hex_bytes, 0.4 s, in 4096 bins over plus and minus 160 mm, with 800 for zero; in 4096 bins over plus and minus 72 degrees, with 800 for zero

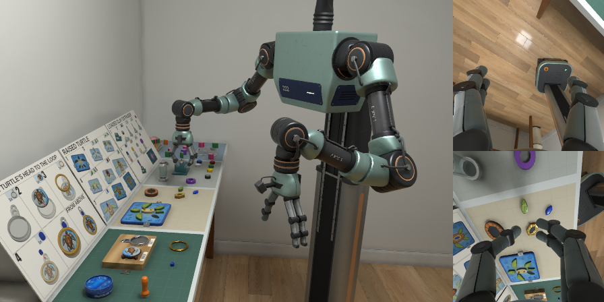R -168 490 1604, 0 100 0, 98 0 -22, 24, tips 0 -21 145, 12 20 147, -12 20 146. L 150 426 894, 0 100 0, -45 0 89, 126, tips 0 75 145, 12 -74 147, -12 -74 147. Base. Camera 615, 1 26 97, 100 -4 0

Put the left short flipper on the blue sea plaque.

8018017FF800800800D068008008008008008008008008007FF80080080480280000080080080080080080080080080068158D878
